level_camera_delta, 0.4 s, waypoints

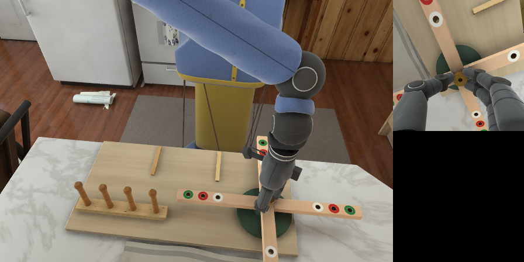R 180 659 394, 0 100 0, 52 0 85, 17, tips 0 -20 175, 15 18 176, -15 22 177. Base. Camera 764, 0 72 69, 100 0 0

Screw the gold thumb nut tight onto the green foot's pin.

R500499501499595499485t500522490i500484494m500480493 B500500500
